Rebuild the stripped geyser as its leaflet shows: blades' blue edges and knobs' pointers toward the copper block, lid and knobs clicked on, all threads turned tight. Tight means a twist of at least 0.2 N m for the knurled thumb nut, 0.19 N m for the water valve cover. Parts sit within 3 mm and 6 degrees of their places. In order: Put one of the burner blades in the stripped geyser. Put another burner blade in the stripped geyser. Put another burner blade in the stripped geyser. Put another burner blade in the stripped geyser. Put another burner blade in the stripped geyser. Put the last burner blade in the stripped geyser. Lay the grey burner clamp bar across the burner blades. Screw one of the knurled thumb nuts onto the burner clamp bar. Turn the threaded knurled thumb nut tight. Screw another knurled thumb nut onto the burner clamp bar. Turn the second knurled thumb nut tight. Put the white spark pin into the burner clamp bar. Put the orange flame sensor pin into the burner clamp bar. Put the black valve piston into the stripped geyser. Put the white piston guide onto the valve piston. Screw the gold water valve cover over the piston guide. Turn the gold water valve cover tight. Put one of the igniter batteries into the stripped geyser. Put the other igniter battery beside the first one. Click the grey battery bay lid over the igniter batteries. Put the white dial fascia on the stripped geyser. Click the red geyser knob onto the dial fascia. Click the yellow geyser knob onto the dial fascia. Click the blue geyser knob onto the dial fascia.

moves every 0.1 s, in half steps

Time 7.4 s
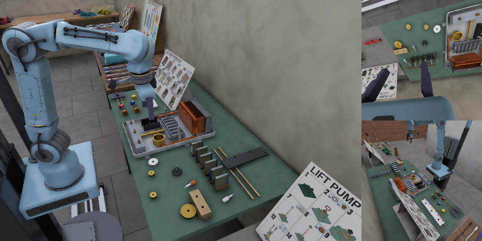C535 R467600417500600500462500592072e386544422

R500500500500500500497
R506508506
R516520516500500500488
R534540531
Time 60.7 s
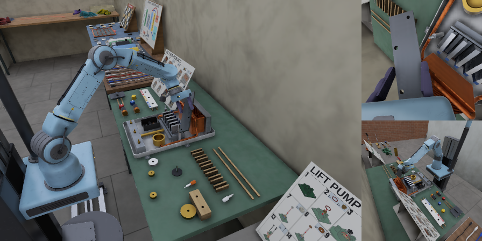C535 R497655494532582452417548527055e418577481

R440514541456436548500
R444512539459440549500
R444512539460442548500
R453510534468452541500
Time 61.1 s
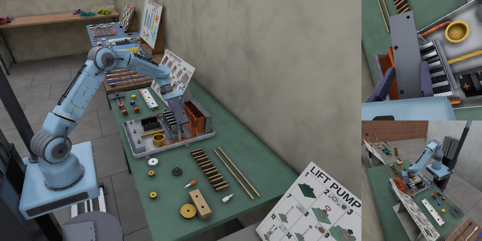C535 R485658503527576441404515475055e415581487

R464512523477464532500
R479514512486480520500
R491516505493492508500
R499512503
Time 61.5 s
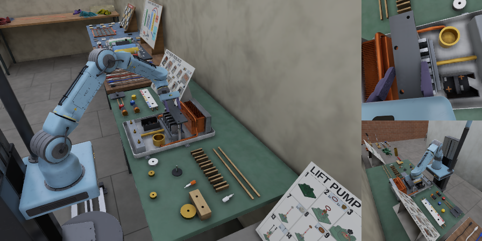C535 R481661505525574437408499462055e415584490

R500506500
hold
R500500500
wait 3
R499506503
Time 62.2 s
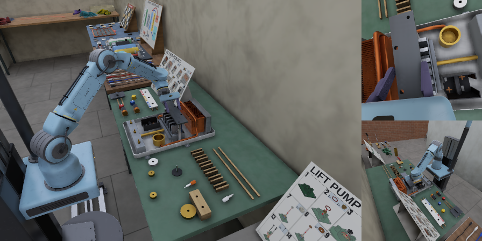C535 R481662505526574437408500462055e415584490

R499516503
R499526503
R500530500502502499500
R500528500
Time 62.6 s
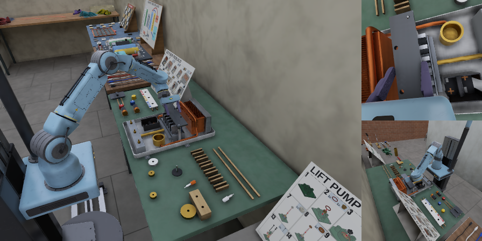C535 R481666506525574438407500462055e416587492

R500520500
R500510500
hold
hold
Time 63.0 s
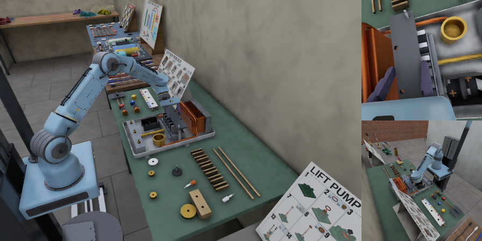C535 R481670505525574438407500463055e417588492

R497502499500500500510
R496498498500500500507
R495482496
R495466487502498503496
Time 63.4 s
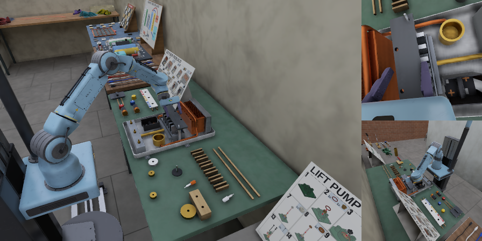C535 R480667505525574438407500462061e416587492

R487468445511492512500
R480480401518486520496
R474482377522482522500
R470488374524482521497
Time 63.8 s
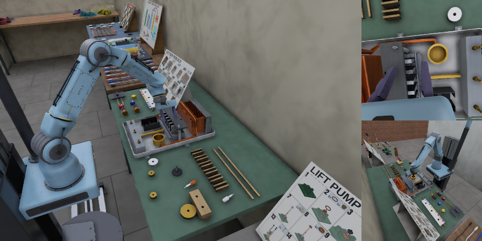C535 R475663483520585451413493452052e415570474

R470494374525482520500
R472502373526480522496
R472512378525480520500
R473522380524480518497
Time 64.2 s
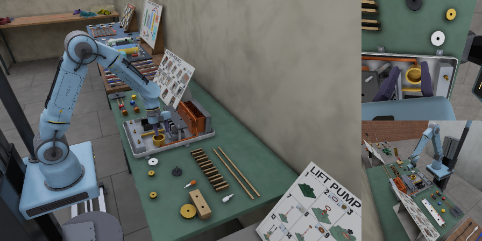C535 R469664459513594469421491439047e413557450

R474532386523482517500e503482420
R474538390523482517497e508492438
R477536403521484513500e515498445
R482532416519486510500e521502440
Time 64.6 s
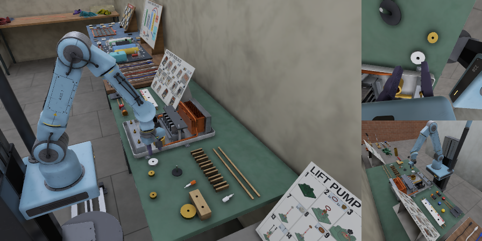C535 R463672436505599487431494428041e414555435

R482532425517486509500
R484528435514488508500
R487524445512490505500
R492524466508494502497
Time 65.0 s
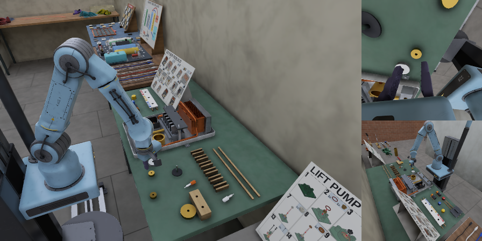C535 R460678421500600499438500421041e419556421

R497522486504498502500
R499514498
R500506500
hold
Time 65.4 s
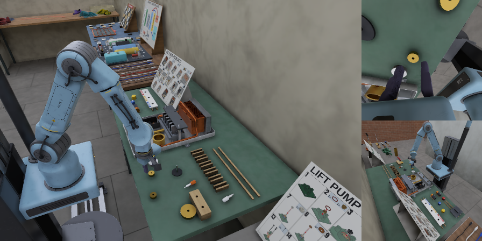C535 R459681420499600500439500421038e422558418

hold
R500500500
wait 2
R500510500
R500522500
R503532501
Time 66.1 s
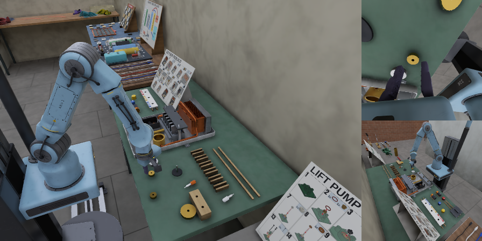C535 R459684420499600500439500421038e424559418

R504536502
R505534504
R503524505499498498462
R502512503
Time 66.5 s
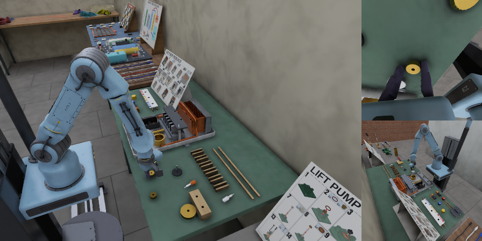C535 R460690421500600500439500421038e430564419

R502504503500500500500
hold
hold
hold
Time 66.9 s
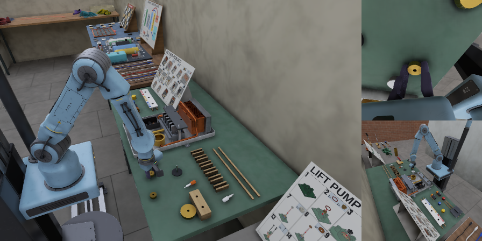C535 R460691421500600500439500421026e431564419

hold
R501486511500498500500
R503470526500496500500
R507460565500492500500
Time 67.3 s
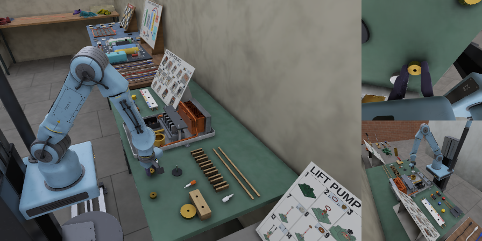C535 R461688424500600500440500420025e428562421

R510458602500486500500
R510456623500482500500
R512456627500482500500
R512456631501482502500e479494560
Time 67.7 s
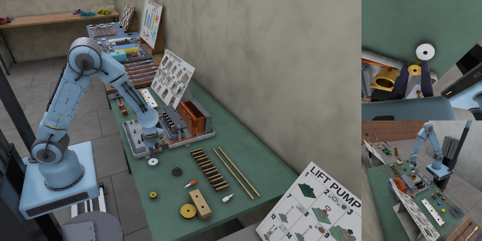C535 R463678448500600500450500413025e422559433

R511458629501482502500
R512462627500482500500
R514464630500482500500
R512468631502482499500
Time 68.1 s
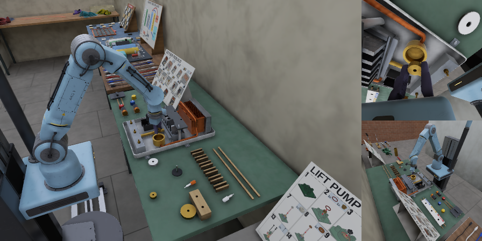C535 R466671473500600499461499408025e420560446

R513470628502482499500
R515474632500482500500
R515476632500482500500
R512478627500482500500
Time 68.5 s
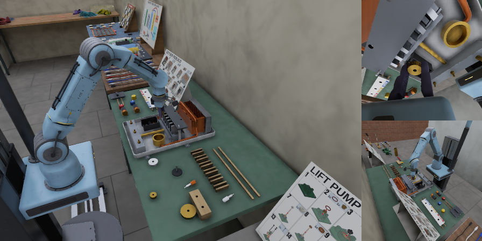C535 R470664505500600499476499403025e423566458

R512480613502484499500e509540564
R511486593502486499500
R506492568500490500500
R503504537500494500500
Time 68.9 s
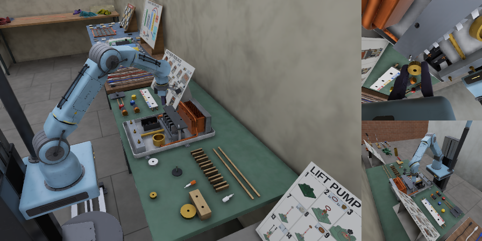C535 R473660526500600499486499401025e425574470

R502514515
R502512503
hold
R500502500
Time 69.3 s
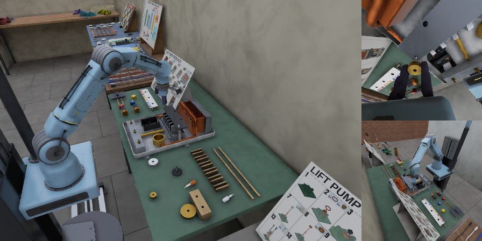C535 R473663528500600500487500401025e426576471

hold
hold
R500504500
R500508500499500498500
R500510500
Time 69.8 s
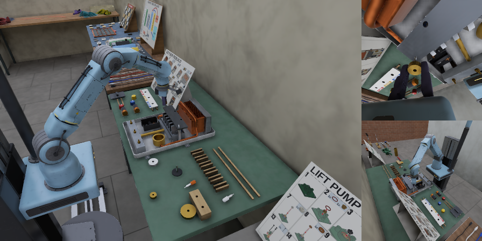C535 R473664528500600499487499401025e426577472

R501510502
R503510501
R503512501
R500512500
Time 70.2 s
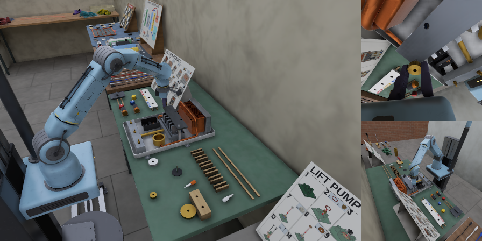C535 R473666528501600499487499401025e427578472

R500510500
R500510500
R500512500
R500510500
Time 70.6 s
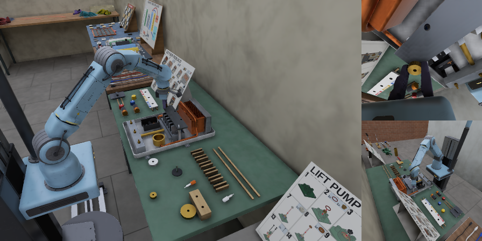C535 R473668528501600499487499401025e428579473

hold
hold
R496504500500534500500
R494504501500570500500
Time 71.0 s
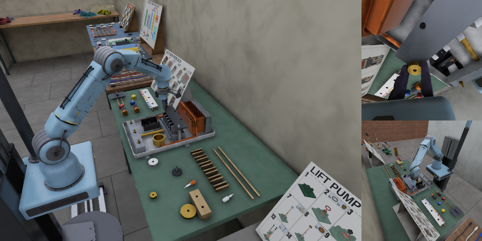C535 R473668528501600499470500405025e427578473

R490504503500594500500
R491504505500606500500
R492504507500612500500
R495504507499614498500
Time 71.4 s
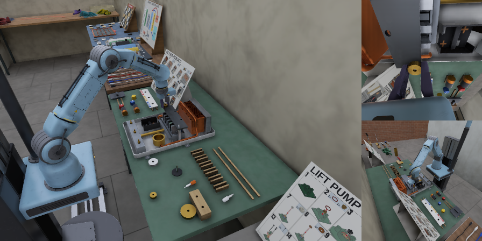C535 R471668530501600499411500454025e421578479

R496504509499616498500
R499504510502618499500e469510538
R503504510502618499500
R505504509500618500500
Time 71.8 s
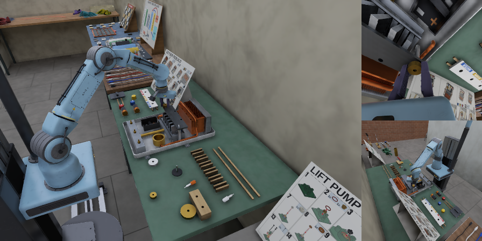C535 R471668532501600499408501540025e415580486

R507504508500616500500
R509504504500616500500
R510504501500616500500
R512504500500618500500e477526536
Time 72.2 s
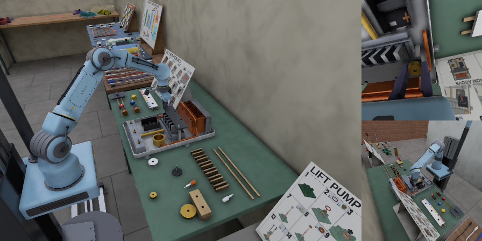C535 R473668534501600500471500596025e411583493

R512504498500618500500
R511504496500620500500
R511504491500618500500
R510506490500616500500
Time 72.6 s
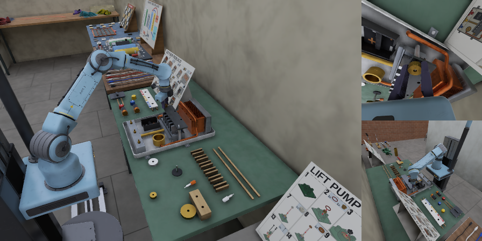C535 R476668534501600499556500583025e406589499

R506506487500616500500
R505506485500618500500e477530529
R503506485500618500500e474534531
R500506484502616499500e473534529
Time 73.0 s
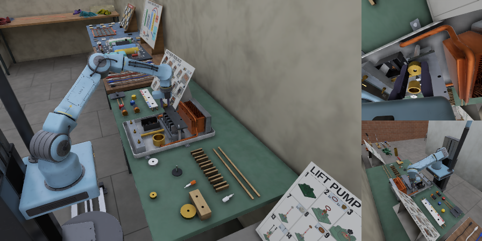C535 R477668531500600499600500510025e403596505

R496506484502616499500
R494506485500616500500
R489506485499618498500
R489506488499616498500
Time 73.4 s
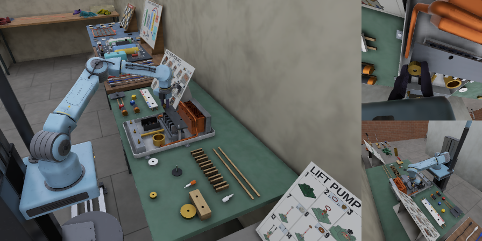C535 R476668529501600500571499430025e397602511

R487506489500616500500
R486506492500614500500e476554530
R486506496500604500500
R487506498497586499500
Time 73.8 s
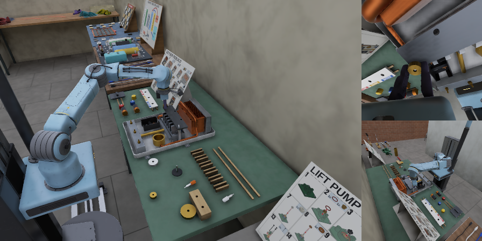C535 R474668528501600500499500400025e393612516

R493506499498552501500
R495506499498520501500
hold
R497506499
R500500500500500500500
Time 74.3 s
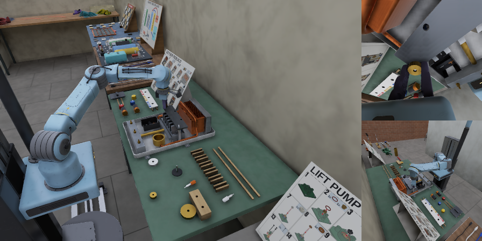C535 R474668528501600500483500401025e392615517

hold
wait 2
R500500500500500500510
hold
hold
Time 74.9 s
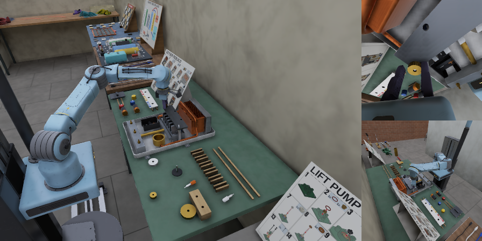C535 R474668528501600500483500401035e392615517

hold
hold
R502502496498476501500
R505504493498442501500
R509502495500414500500
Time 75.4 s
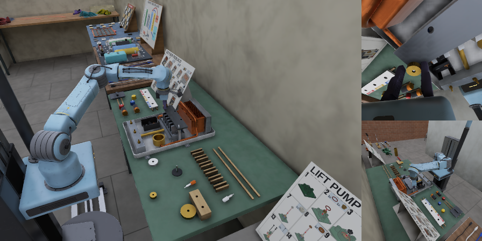C535 R474668527501600499504499400035e393612516

R513500502500396500500
R515498505498390501500
R512498509498388501500
R510500513499386503500
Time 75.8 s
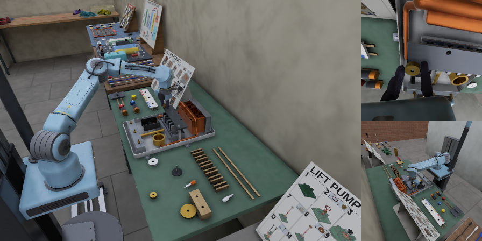C535 R477669528501600499576498435035e398603511

R506500515499386503500e526472476
R504498516500388500500
R500498516500386500500
R496500514498388501500
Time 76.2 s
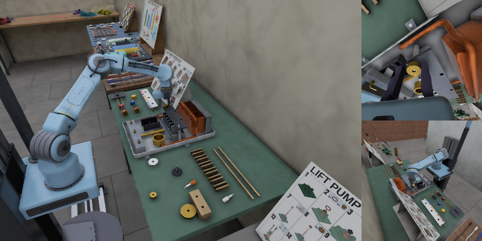C535 R478668531501600499599499516035e403596505

R495500515498386501500
R492498514500386500500
R489500509498386501500
R483500507498386501500e511478480
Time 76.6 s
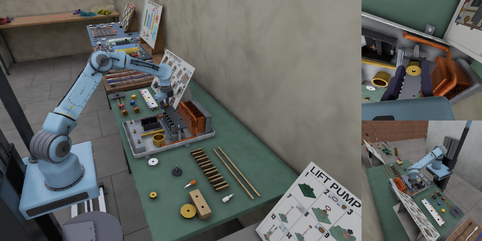C535 R476669534501600499551500586035e407590500

R484500504498386501500e510478478
R485500502498386501500e515474473
R485500497498386501500e515474470
R485500495500388500500e515474470
